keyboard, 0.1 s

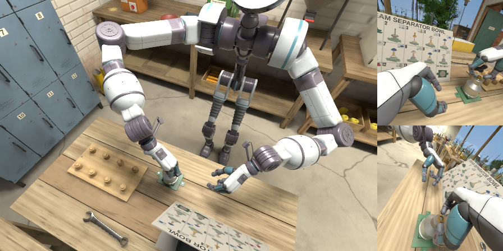R -76 784 348, 0 100 1, 72 1 -69, 15, tips 24 33 133, 26 83 135, 9 54 93. L 125 805 310, -64 71 29, 41 0 91, 19, tips 21 -30 153, 22 -85 155, 9 -54 93. Base. Camera 899, 2 79 61, 100 -2 0

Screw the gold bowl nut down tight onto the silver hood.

R> f1 q6 x1
